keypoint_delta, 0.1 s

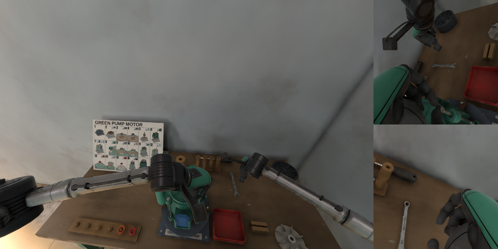R 253 549 386, 0 100 0, 44 0 90, 12, tips 17 28 106, 17 66 108, 6 43 74, -10 40 66, -21 39 60. L 41 445 236, 2 100 -1, -78 1 -62, 0, tips 17 -35 106, 19 -55 108, 6 -45 63, -10 -43 56, -22 -42 51. Base. Camera 693, 0 57 82, 100 0 0

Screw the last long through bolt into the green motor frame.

R500500500498500496502500504t499500500i500500500m500500500l500500500 L500502500t500495497i501506497m500500500r500500500l501501501 B500500500
